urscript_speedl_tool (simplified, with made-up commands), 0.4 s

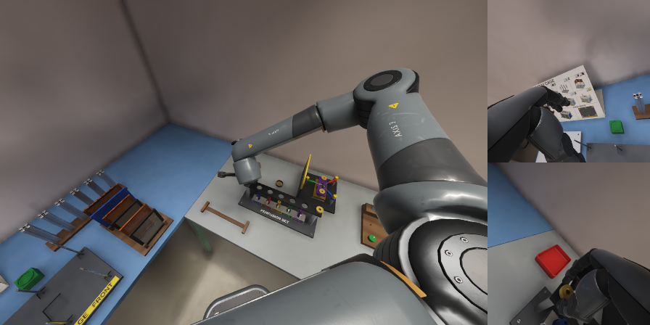R 22 574 420, 2 100 2, 21 -3 98, 24, tips 17 25 124, 25 65 125, 6 67 124, -13 40 66. L -663 364 27, 0 100 0, 100 0 7, 96, tips 17 13 122, 29 -106 123, 6 -107 125, -18 -107 121. Base. Head -17 48. Camera 721, 0 74 67, 100 0 0

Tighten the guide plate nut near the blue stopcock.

right: speedl(in_tool([0.004, -0.001, 0.001, 0.00, -0.05, 1.42]), a=5)
right: rq_move(200)
right: set_thumb([0.000, -0.008, 0.000])
right: set_index([-0.001, 0.002, 0.001])
right: set_middle([0.000, -0.016, 0.002])
right: set_ring([0.000, 0.000, 0.000])
left: speedl(in_tool([0.000, 0.000, 0.000, 0.00, 0.00, 0.00]), a=5)
left: rq_move(0)
left: set_thumb([0.000, 0.000, 0.000])
left: set_index([0.000, 0.000, 0.000])
left: set_middle([0.000, 0.000, 0.000])
left: set_ring([0.000, 0.000, 0.000])
set_base([0.000, 0.000, 0.000])
set_head([0.00, 0.00])
